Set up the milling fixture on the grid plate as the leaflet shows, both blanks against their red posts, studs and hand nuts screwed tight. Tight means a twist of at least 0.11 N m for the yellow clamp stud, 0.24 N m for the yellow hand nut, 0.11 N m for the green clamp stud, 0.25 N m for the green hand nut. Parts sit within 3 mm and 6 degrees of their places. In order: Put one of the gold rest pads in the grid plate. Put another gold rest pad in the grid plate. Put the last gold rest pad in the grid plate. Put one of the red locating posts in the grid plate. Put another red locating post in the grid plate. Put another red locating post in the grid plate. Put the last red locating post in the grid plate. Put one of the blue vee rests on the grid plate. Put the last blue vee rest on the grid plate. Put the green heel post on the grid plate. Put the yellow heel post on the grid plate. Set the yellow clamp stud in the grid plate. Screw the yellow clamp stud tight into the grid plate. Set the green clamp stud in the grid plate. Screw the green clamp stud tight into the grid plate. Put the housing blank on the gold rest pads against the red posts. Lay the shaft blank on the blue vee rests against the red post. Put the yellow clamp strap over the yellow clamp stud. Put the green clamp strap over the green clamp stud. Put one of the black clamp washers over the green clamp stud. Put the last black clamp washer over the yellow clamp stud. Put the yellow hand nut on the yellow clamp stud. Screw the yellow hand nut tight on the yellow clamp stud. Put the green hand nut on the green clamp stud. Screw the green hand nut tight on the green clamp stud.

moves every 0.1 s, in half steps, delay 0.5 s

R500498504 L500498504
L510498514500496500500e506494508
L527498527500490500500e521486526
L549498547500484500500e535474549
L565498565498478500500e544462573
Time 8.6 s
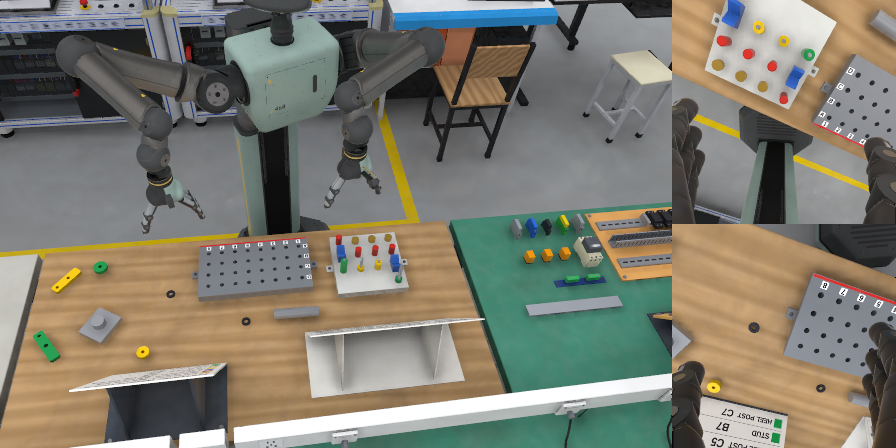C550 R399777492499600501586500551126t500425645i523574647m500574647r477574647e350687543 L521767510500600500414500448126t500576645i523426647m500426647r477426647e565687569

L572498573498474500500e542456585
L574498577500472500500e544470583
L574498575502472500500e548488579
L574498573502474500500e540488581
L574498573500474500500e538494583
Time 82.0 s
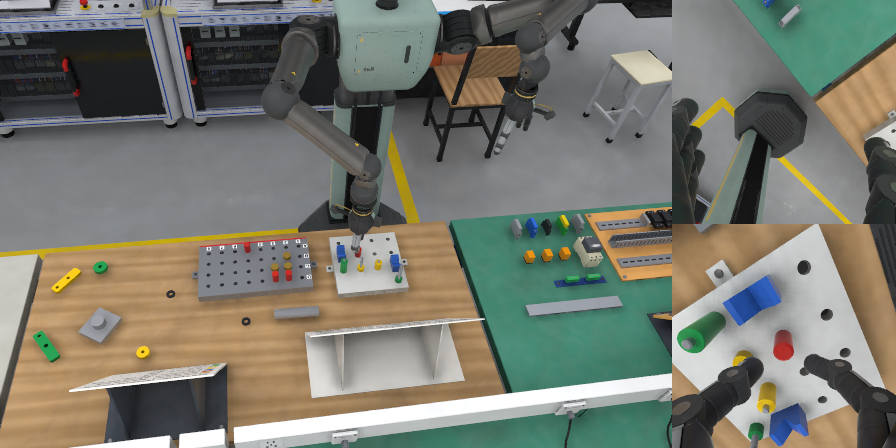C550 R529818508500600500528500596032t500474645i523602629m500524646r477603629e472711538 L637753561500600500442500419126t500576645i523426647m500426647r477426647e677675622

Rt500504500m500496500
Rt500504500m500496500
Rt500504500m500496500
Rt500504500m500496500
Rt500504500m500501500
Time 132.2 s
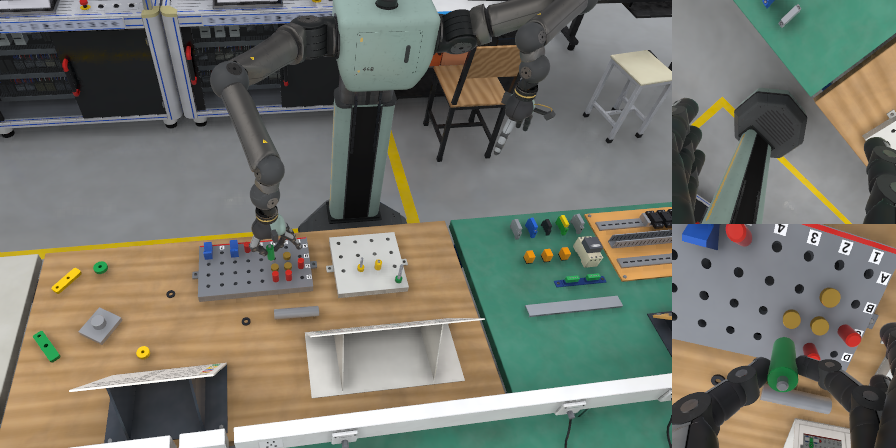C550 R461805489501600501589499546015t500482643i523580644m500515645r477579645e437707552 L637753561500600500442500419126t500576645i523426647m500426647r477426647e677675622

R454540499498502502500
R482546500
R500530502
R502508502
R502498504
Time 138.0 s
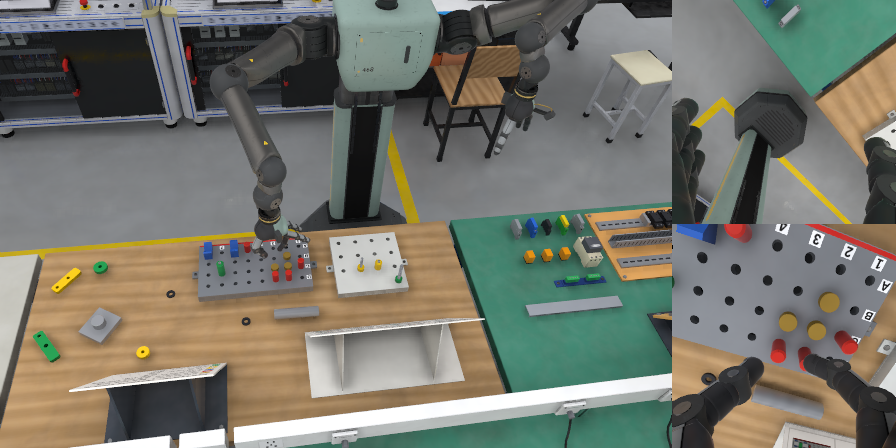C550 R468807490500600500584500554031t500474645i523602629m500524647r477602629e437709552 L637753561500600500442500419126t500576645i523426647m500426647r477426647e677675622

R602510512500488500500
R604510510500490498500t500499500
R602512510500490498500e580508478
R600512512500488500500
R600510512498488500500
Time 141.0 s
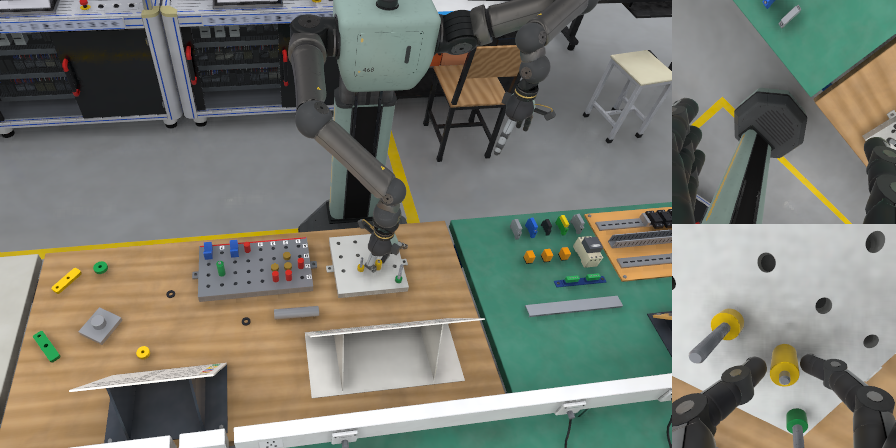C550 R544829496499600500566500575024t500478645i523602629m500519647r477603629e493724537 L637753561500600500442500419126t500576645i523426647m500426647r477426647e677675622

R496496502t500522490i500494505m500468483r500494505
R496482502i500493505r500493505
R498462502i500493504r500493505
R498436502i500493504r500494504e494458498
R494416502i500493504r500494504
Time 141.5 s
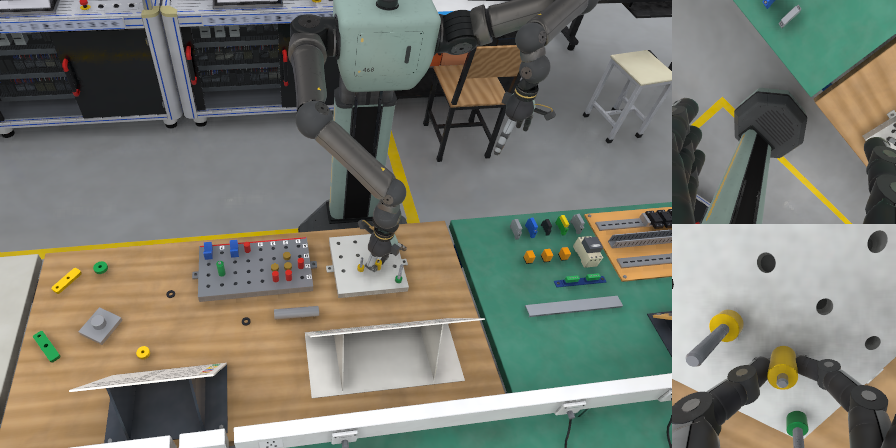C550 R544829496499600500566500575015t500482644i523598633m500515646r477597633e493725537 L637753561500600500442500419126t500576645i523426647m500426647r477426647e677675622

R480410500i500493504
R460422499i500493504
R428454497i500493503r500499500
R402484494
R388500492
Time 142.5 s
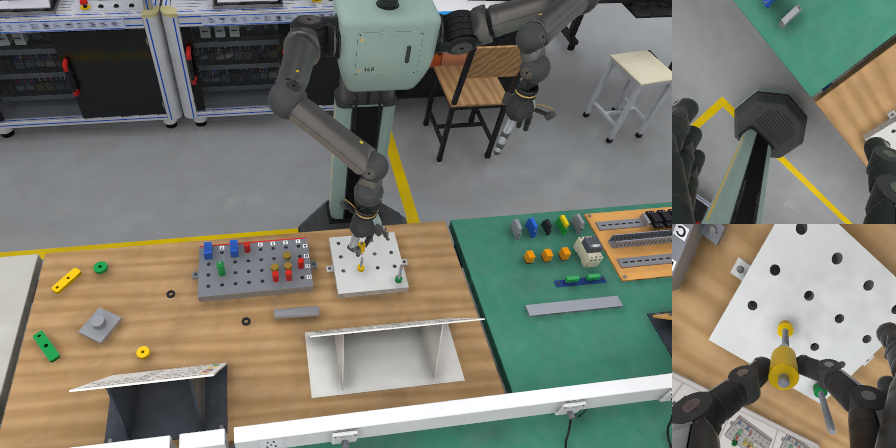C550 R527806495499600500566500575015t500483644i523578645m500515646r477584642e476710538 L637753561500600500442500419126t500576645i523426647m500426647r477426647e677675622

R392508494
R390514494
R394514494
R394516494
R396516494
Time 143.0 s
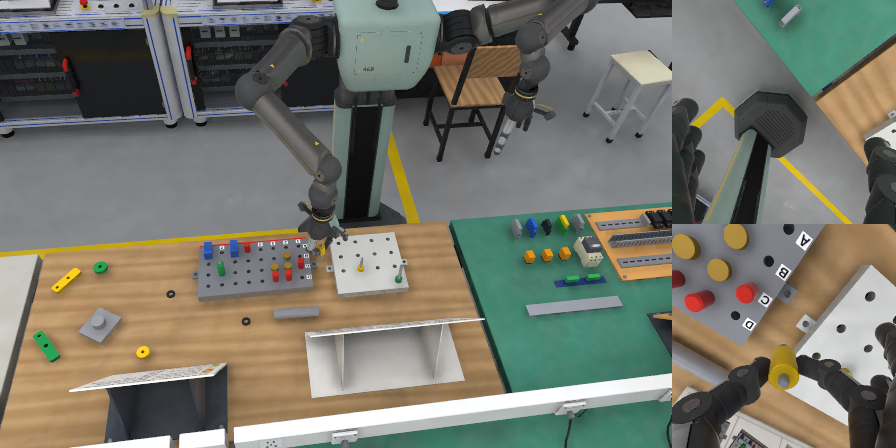C550 R498808493500600500566500575015t500483644i523577645m500515646r477579644e454708543 L637753561500600500442500419126t500576645i523426647m500426647r477426647e677675622

R396516494
R398518494
R408524496
R440534499
R470540501500500502500
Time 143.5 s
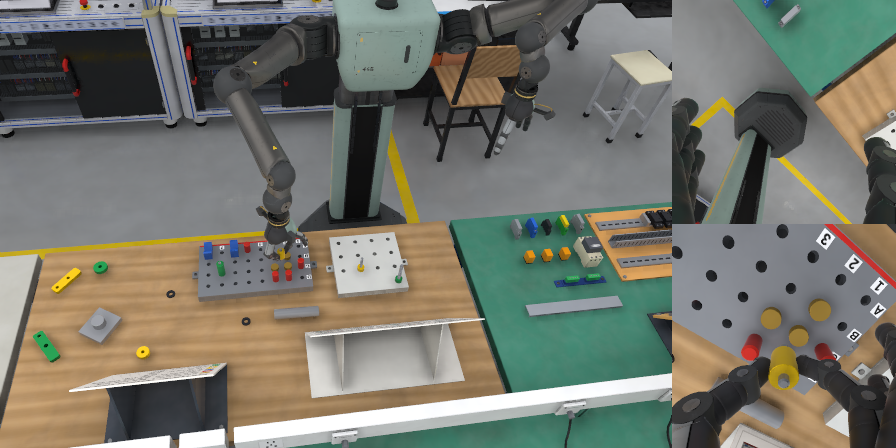C550 R469812491500600501566499575015t500483644i523577645m500515646r477577645e440710550 L637753561500600500442500419126t500576645i523426647m500426647r477426647e677675622

R492526500
hold
hold
hold
hold
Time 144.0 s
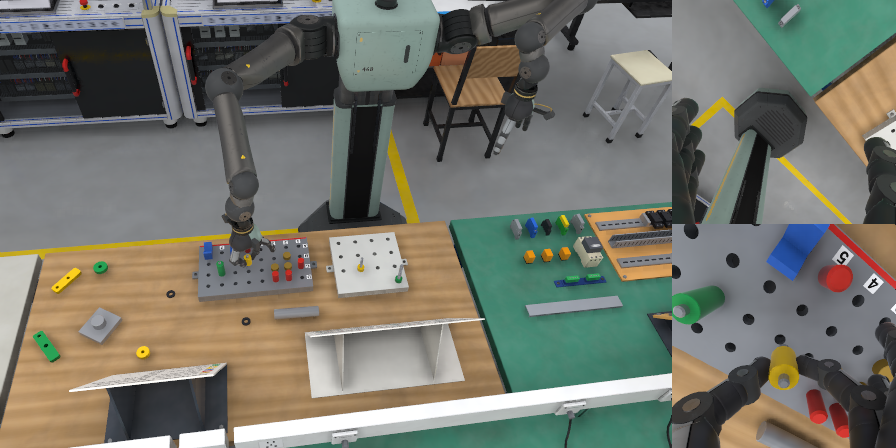C550 R446820490501600501566499575015t500483644i523577645m500515646r477577645e433714554 L637753561500600500442500419126t500576645i523426647m500426647r477426647e677675622

hold
R502496502
R504496502
hold
hold
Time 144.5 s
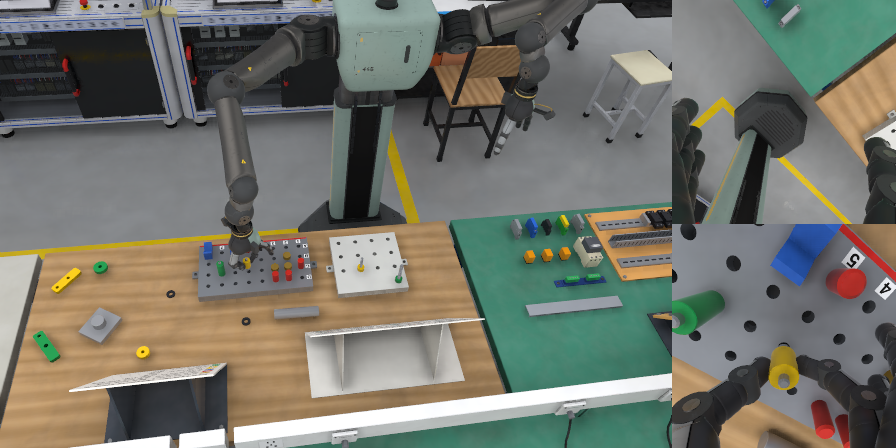C550 R446822489500600501566499575015t500483644i523577645m500515646r477577645e434716554 L637753561500600500442500419126t500576645i523426647m500426647r477426647e677675622

hold
R502500502
R502504500
R502508500
R502508502
R500508502
R500508502
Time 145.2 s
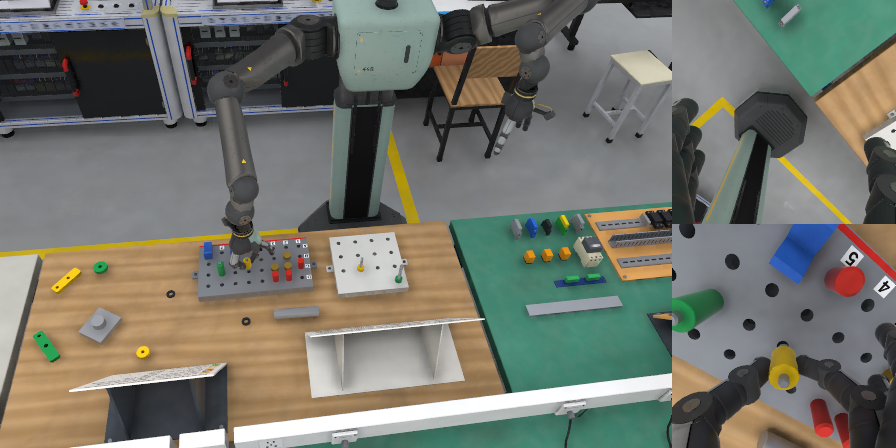C550 R446822489500600501566499575015t500483644i523577645m500515646r477577645e434716554 L637753561500600500442500419126t500576645i523426647m500426647r477426647e677675622

R500508504
R500510502
R500510502
R502508502
R500508504
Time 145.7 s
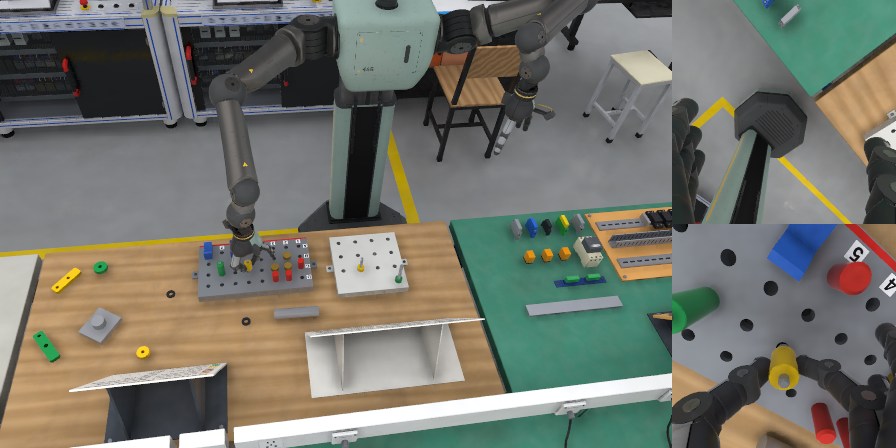C550 R446825489500600501566499575015t500483644i523577645m500515646r477577645e435718553 L637753561500600500442500419126t500576645i523426647m500426647r477426647e677675622

hold
hold
R500500502t500517493m500474488
Rt500507498m500490497
Rt500499500m500500501
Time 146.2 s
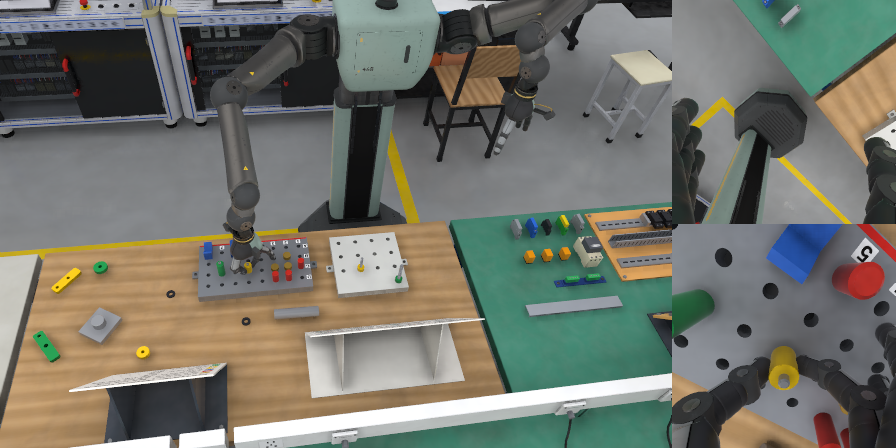C550 R446828489500600501566499575015t500483644i523577645m500515646r477577645e436719552 L637753561500600500442500419126t500576645i523426647m500426647r477426647e677675622

Rm500501500
hold
Rt500499500m500500499
Rt500498500i500502499m500502500r500502499
Rt500495500m500505500
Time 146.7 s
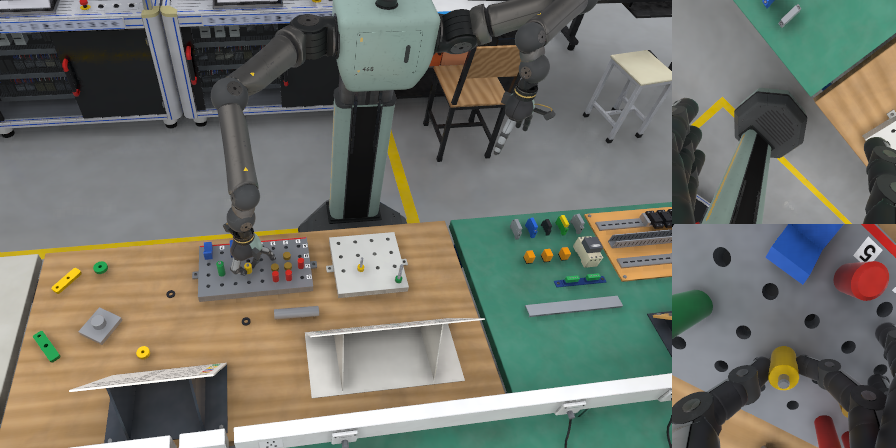C550 R446828489500600501566499575016t500482644i523577645m500516646r477577645e436720552 L637753561500600500442500419126t500576645i523426647m500426647r477426647e677675622

hold
Rt500497500i500508496r500508496
Ri500512493r500516491
R500496502i500517490m500501500r500516490
Rr500514490
Rt500499500i500508494r500509493
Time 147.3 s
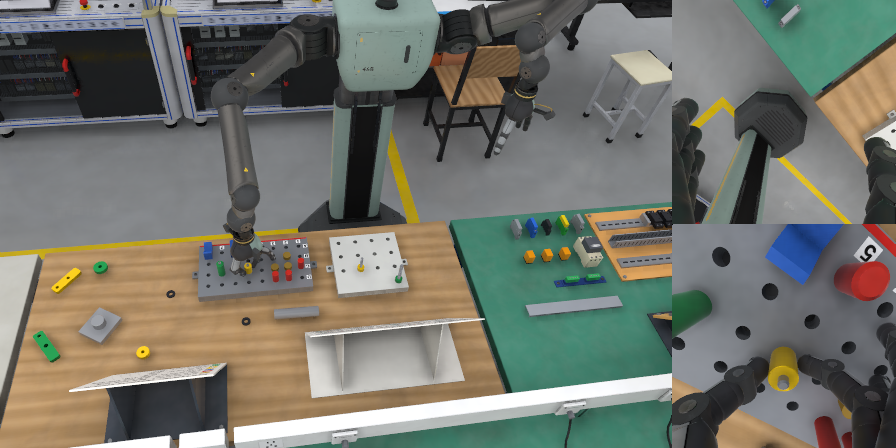C550 R446829489500600501566499575023t500478644i523578644m500519646r477578644e436720552 L637753561500600500442500419126t500576645i523426647m500426647r477426647e677675622

R500494502i500507495
R500474502r500504497
R502450502i500504497
R512428504500498500500
R526418505500496500500m500501500
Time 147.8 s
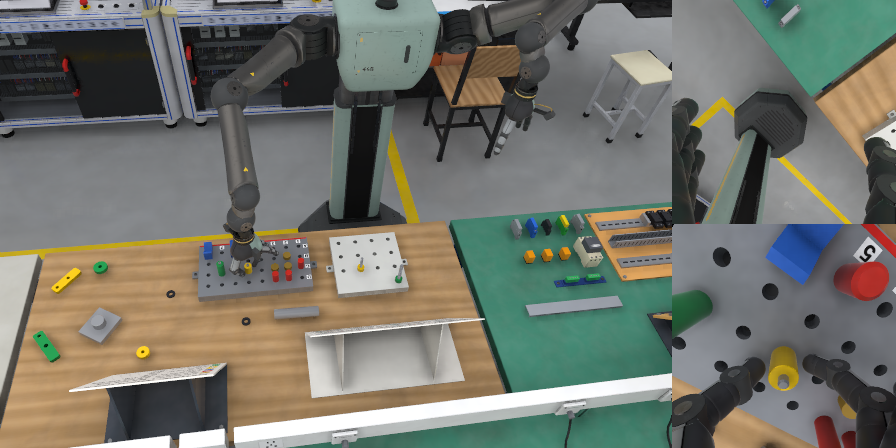C550 R446828489500600501566499575029t500476645i523595635m500523646r477595635e436720552 L637753561500600500442500419126t500576645i523426647m500426647r477426647e677675622

R558440507500494500500
R588472508500490500500
R602490508500488500500
R608494508500488500500t500499500
R606494510500488500500
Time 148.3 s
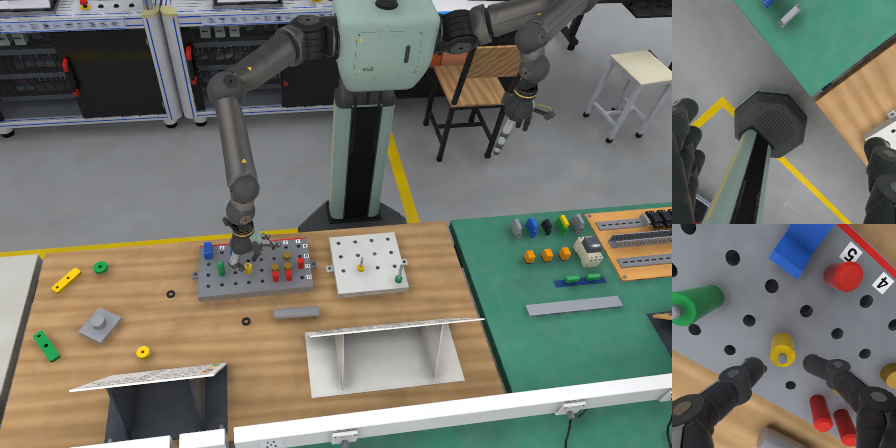C550 R447819489500600501566499575030t500475645i523602630m500523646r477602629e434715554 L637753561500600500442500419126t500576645i523426647m500426647r477426647e677675622

R606494510500488498500
R604498510500488498500e561496469
R604502510500488500500m500501500e565498469
R606504508500488500500
R602508508500488498500
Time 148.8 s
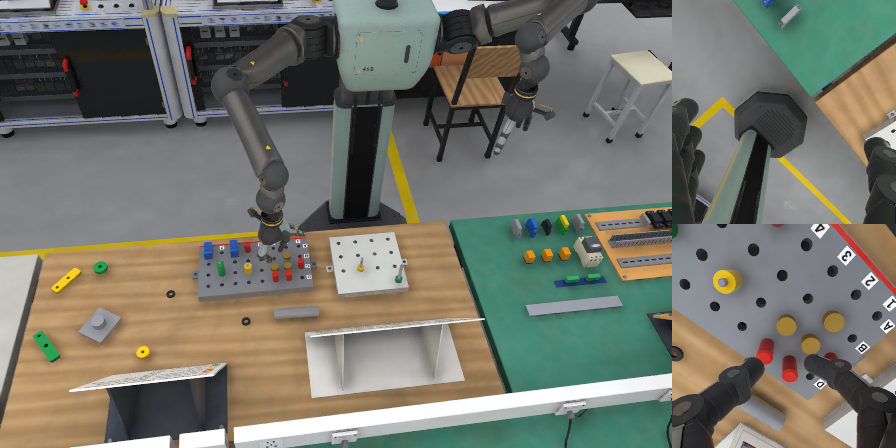C550 R470811490500600500559500581031t500475645i523602629m500524646r477602629e439711551 L637753561500600500442500419126t500576645i523426647m500426647r477426647e677675622

R602510510500488498500
R602510510500488500500t500499500m500501500
R600512510500488500500
R596516510500488500500
R568526507498490498500
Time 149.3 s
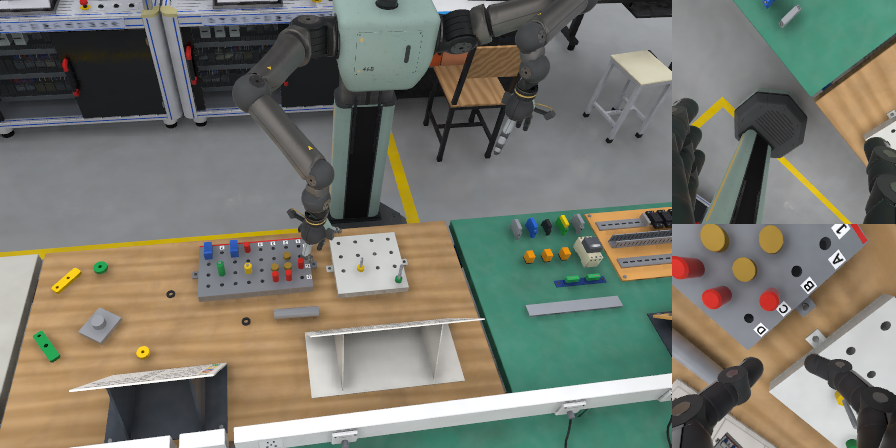C550 R499811492499600500549500587033t500474645i523602629m500524646r477602629e454711543 L637753561500600500442500419126t500576645i523426647m500426647r477426647e677675622

R536538505
R510526502
R500508502500500500500
hold
R498498502
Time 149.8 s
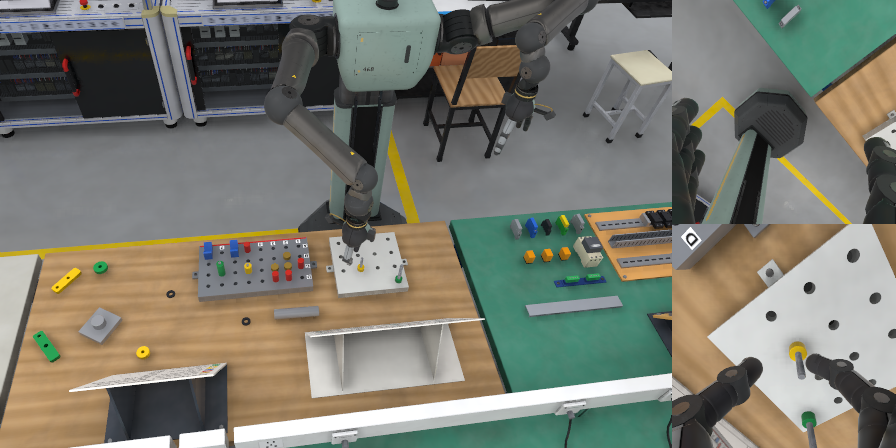C550 R526814493499600501539500592034t500473645i523602629m500525647r477602629e475715537 L637753561500600500442500419126t500576645i523426647m500426647r477426647e677675622

R498502502
R496520504
R492538506t500501500m500499500
R492544504t500504500m500495500e512524500
R496538502t500508500m500492500e516518500
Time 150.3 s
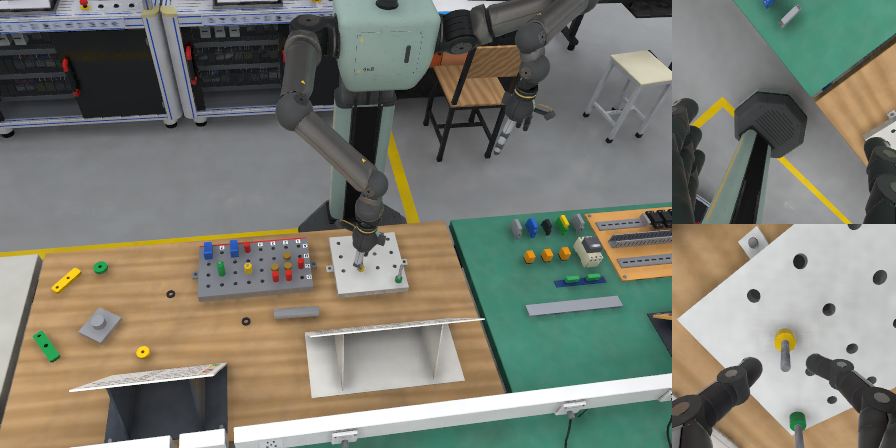C550 R531820494500600500536500593035t500473645i523602629m500525647r477602629e480718537 L637753561500600500442500419126t500576645i523426647m500426647r477426647e677675622

R498522502t500510500m500490500e512514500
Rt500511500m500489500
R498498502t500504499i500499500m500492498r500499501
Rt500510495i500497503m500481491r500494505
Rt500518491i500494505m500470483
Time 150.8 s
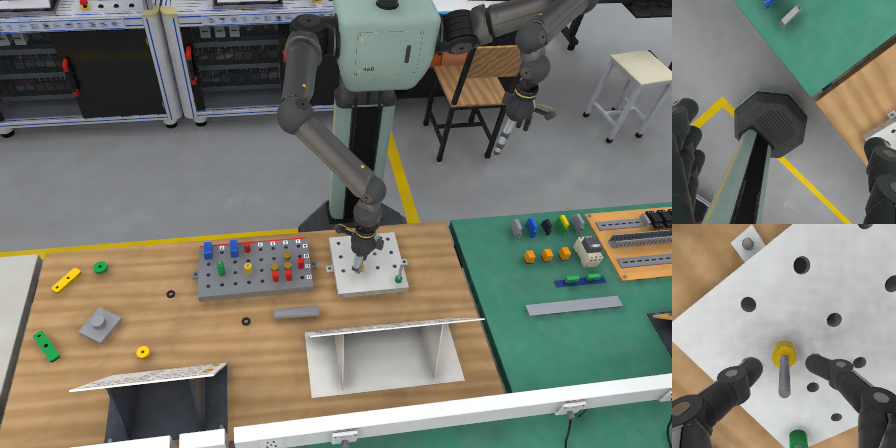C550 R531827494499600500536500593032t500474645i523602629m500524647r477602629e481722537 L637753561500600500442500419126t500576645i523426647m500426647r477426647e677675622

Rt500521490i500494505m500469483r500494505
Rt500523490i500494505m500468483r500494505
Ri500494505r500493505
Rt500522490i500493505r500493505
R496496502r500493504
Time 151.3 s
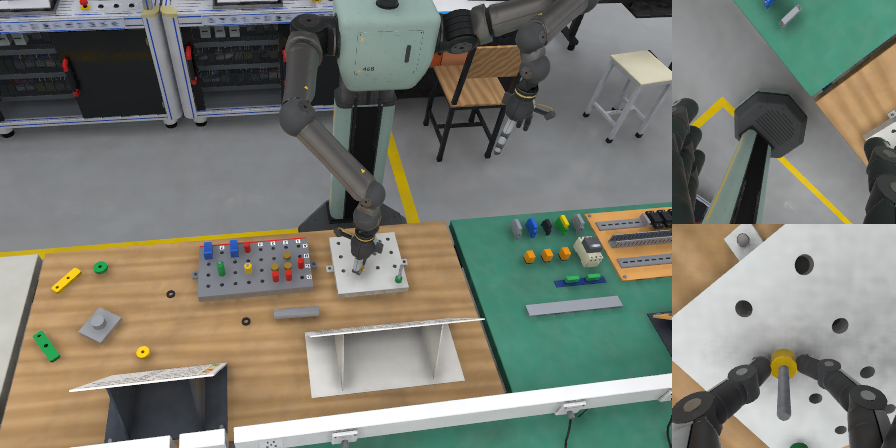C550 R531830494500600500536500593017t500481645i523601630m500516647r477601631e482723537 L637753561500600500442500419126t500576645i523426647m500426647r477426647e677674622

Rm500468482r500493504
Ri500496502r500494503
Ri500496502r500494503
Ri500496502r500494503
R496490502i500495502r500495502
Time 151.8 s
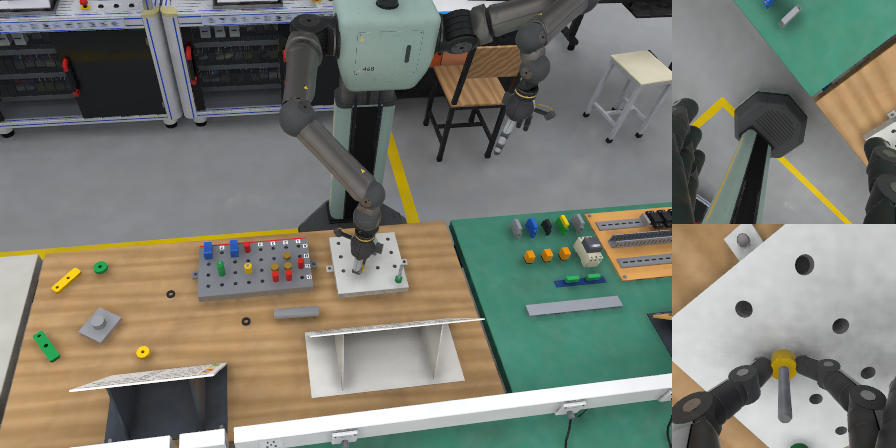C550 R531830494500600500536500593015t500483644i523592638m500515646r477591638e482723537 L637753561500600500442500419126t500576645i523426647m500426647r477426647e677674622

R496476502
R494458502i500495502r500498501
R492438502i500496502
R472434501
R436452497500498500500
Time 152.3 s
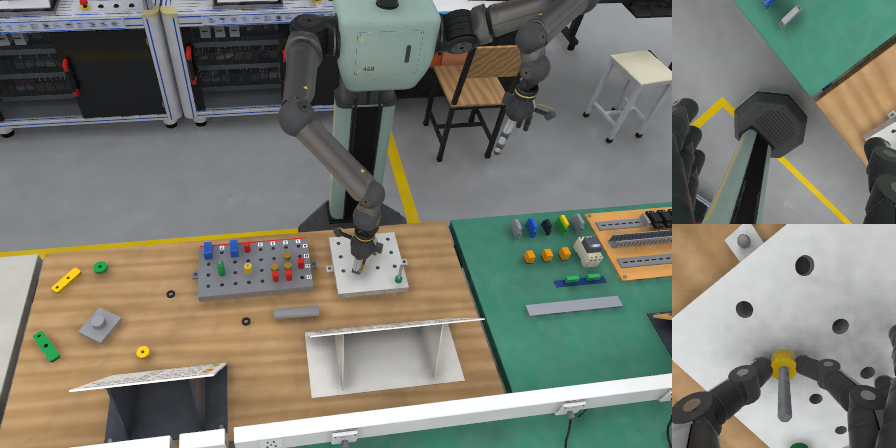C550 R531830494500600500536500593015t500483644i523585642m500515646r477581643e482723537 L637753561500600500442500419126t500576645i523426647m500426647r477426647e677674622

R408474498
R398484496502496500500
R396488496
R398490496500496500500e434484521
R398492496500496500500
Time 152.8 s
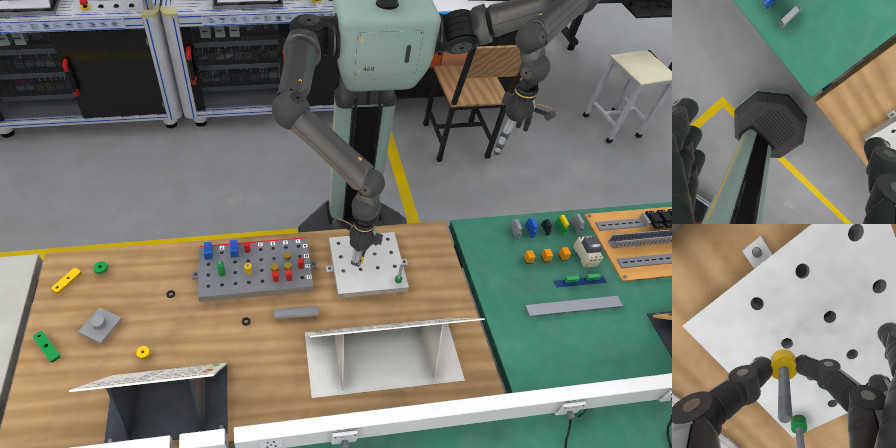C550 R528818494500600500536501593015t500483644i523579645m500515646r477578645e476716537 L637753561500600500442500419126t500576645i523426647m500426647r477426647e677674622

R398496496
R398500496500498500500
R396504496500496500500
R398506496500496500500
R398506496
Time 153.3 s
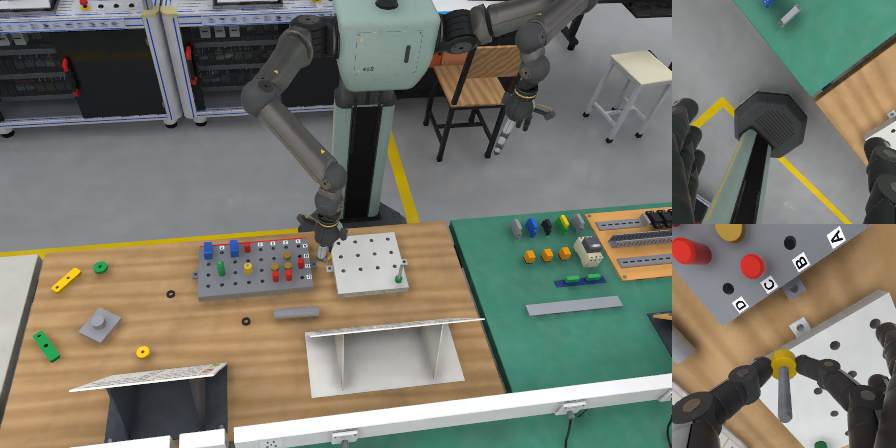C550 R502813493500600500533500594015t500483644i523578645m500515646r477578645e456711542 L637753561500600500442500419126t500576645i523426647m500426647r477426647e677675622

R404512498500498502500e472502517
R418522498500496502500e480506510
R438532499e490518504
R470542501e504524494
R492536500
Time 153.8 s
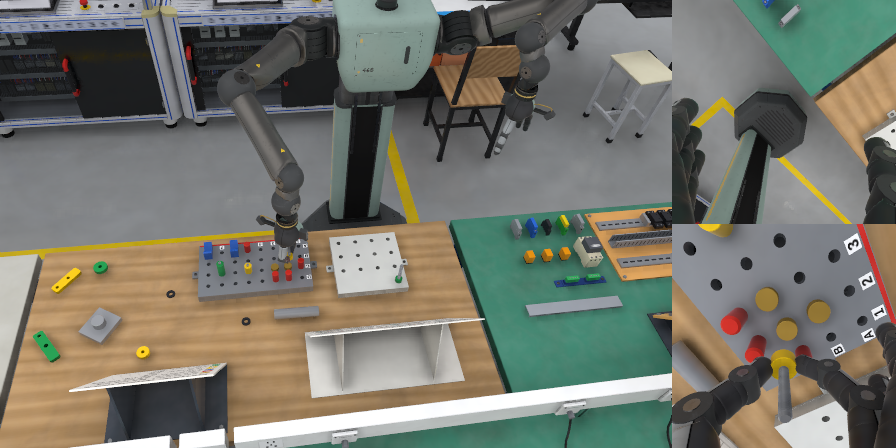C550 R474814492501600501530499595015t500483644i523578645m500515646r477578645e441711549 L637753561500600500442500419126t500576645i523426647m500426647r477426647e677675622

R502518502498500500500
hold
hold
hold
R500498502
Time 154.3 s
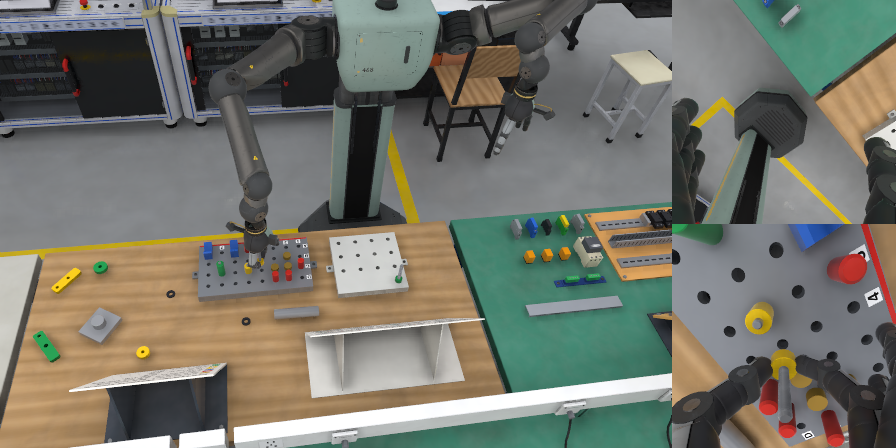C550 R455822491500600501529499596015t500483644i523578645m500515646r477578645e436714552 L637753561500600500442500419126t500576645i523426647m500426647r477426647e677675622

hold
R502500502
hold
hold
hold
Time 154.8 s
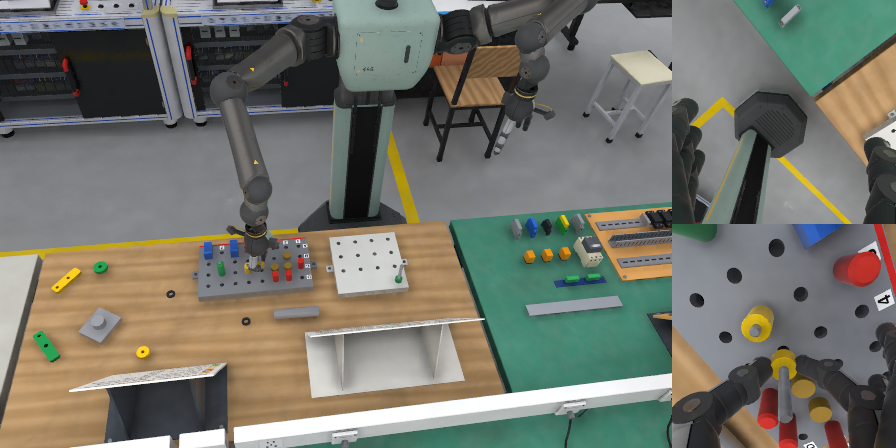C550 R455824491500600500529500596015t500483644i523578645m500515646r477578645e436716552 L637753561500600500442500419126t500576645i523426647m500426647r477426647e677675622

R500500502
R502504502
R504508502
R502508502
R500508502
R500510502
R500510502
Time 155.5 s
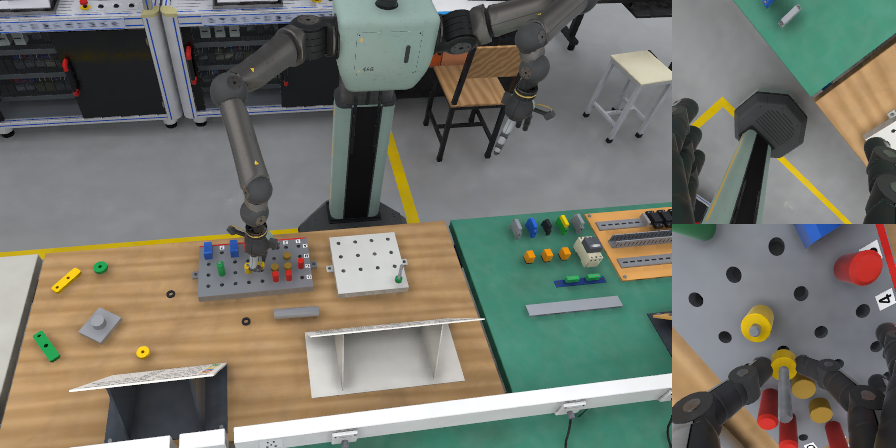C550 R455825491500600500529500596015t500483644i523578645m500515646r477578645e436716552 L637753561500600500442500419126t500576645i523426647m500426647r477426647e677675622

R500510502
R500510502
R500498502
hold
hold
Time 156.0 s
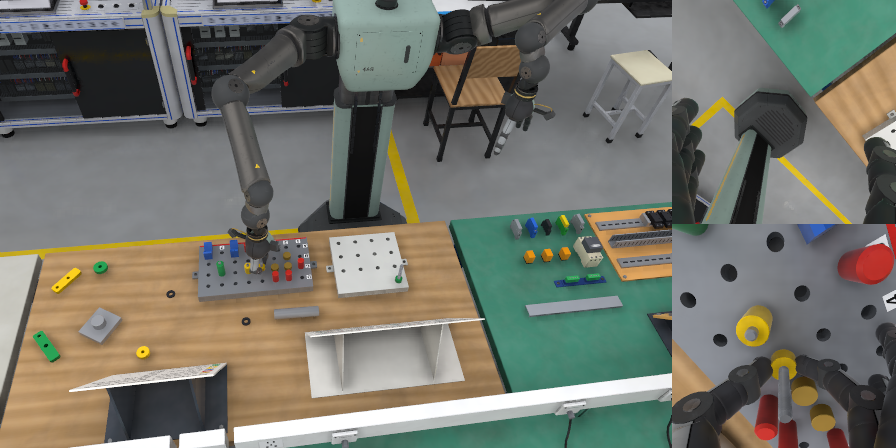C550 R456828490500600500529499596015t500483644i523578645m500515646r477578645e437718551 L637753561500600500442500419126t500576645i523426647m500426647r477426647e677675622

hold
hold
hold
Rt500515494m500477490
Rt500505499m500493498
